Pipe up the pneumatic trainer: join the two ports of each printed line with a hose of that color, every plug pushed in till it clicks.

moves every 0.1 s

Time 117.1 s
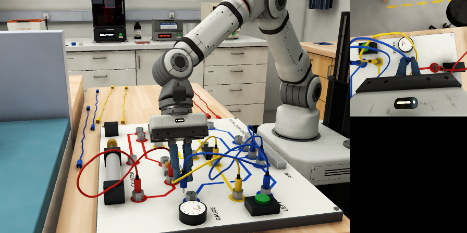C518 R505580405509586449402499480012e559496497

R510499502
R508499502
R505501501
hold
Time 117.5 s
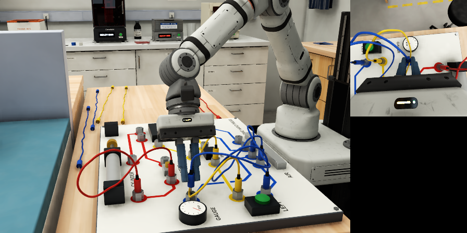C518 R508581406509586449402499481012e561494498

R501501500
R500503500
R500505500
R500504500
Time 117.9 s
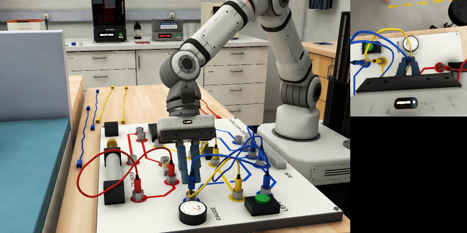C518 R508582406509586449402499480012e561495498

R500503500
hold
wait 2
R500497500
R500492500
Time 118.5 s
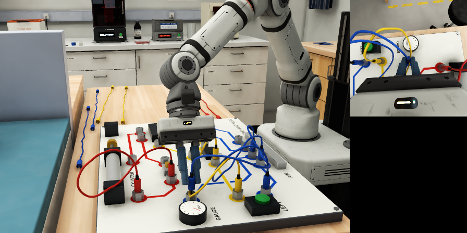C518 R508582406510586449402499480012e561495498

R500485500
R501483500
R500489500
R500497500
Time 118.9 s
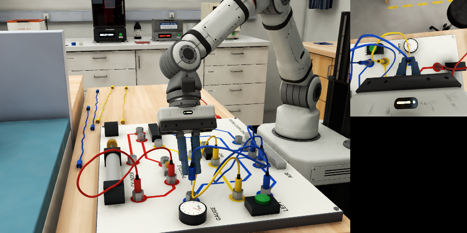C518 R509576406509586449402499480012e562493499

R500505500
R500510500
R500511500
R500508500
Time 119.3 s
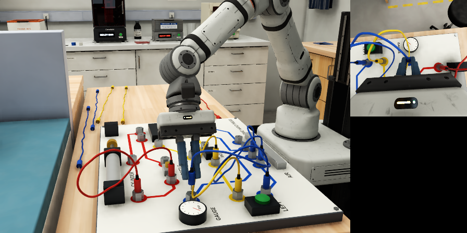C518 R508579406510586449402499480012e561494498

R500506500
R500506501
R500506501
R500504500
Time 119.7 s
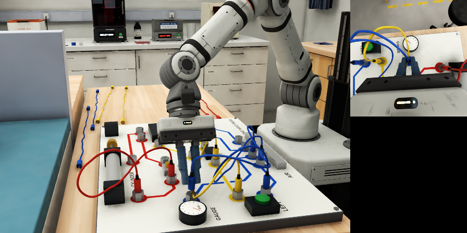C518 R508582406509586449402499480012e561495498

hold
hold
R500504500
R500506500
R500507500
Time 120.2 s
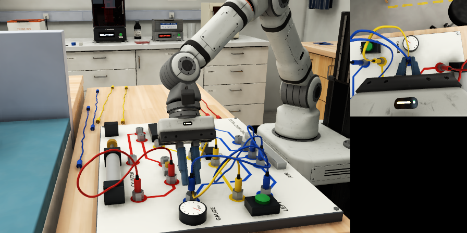C518 R508582406509585449402499480012e561495498

R500506500
R500505500
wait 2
R500500500
R500495500
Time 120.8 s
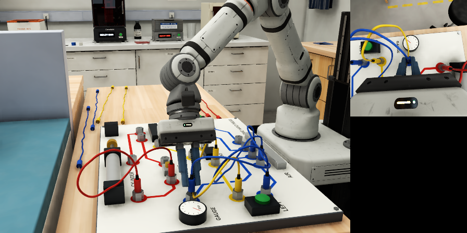C518 R508583406510585449402499480012e561495498

R500490500
R500486501
R499488502
R498496504
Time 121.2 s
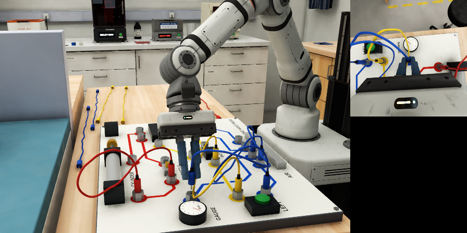C518 R508579406509586449402499480012e561494499

R497500508
R497502512
R497506510
R499509506
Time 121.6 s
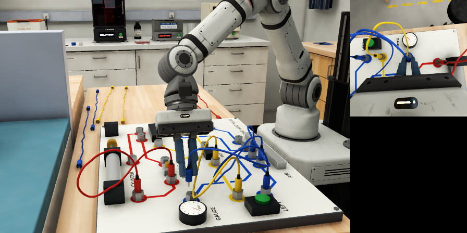C518 R507580410509586449402499480012e561493501

R507507504
R514503503
R518500503
R518501503
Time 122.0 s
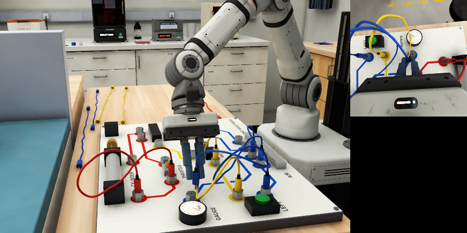C518 R512582411509586449402499481012e563491502

R513505503
R505509501
R494507499
R486503498
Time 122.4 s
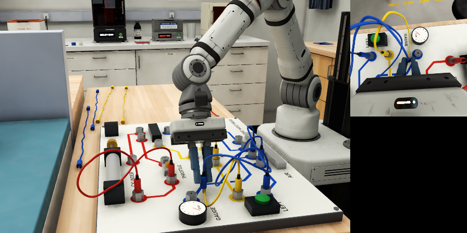C518 R515585412509586449402499480012e564491502

R482500497
R482500497
R487494497
R494488498
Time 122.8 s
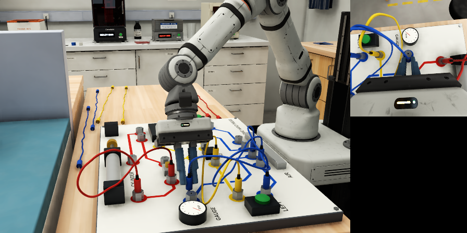C518 R507584411510586449402500480012e560494500

R500485496
R503486493
R505490490
R505494489
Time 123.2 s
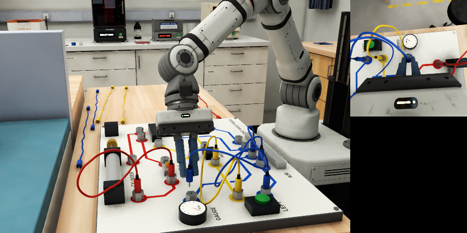C518 R508579408509586449402499480012e561493500

R503498492
hold
hold
hold
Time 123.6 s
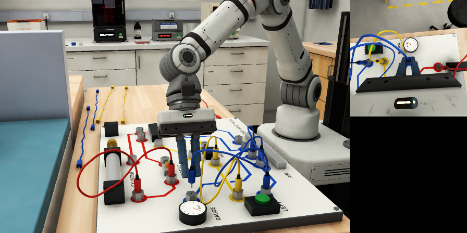C518 R509578406509586449402499480012e562494499

R500502500
R500504500
R500506500
R500506500
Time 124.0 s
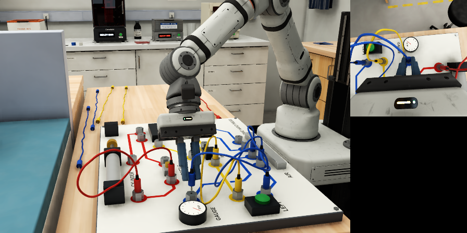C518 R509580406510586449402499480012e561494498

R500506501
R500506501
R500505500
R500504500
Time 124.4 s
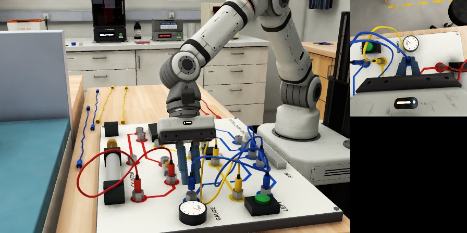C518 R508582406509585449402499480012e561495498

hold
hold
R500506500
R500510500
R500516500
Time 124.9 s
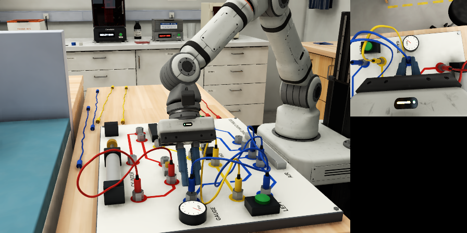C518 R508583406509585449402499480012e560495498

R500519500
R500520500
R500518500
hold
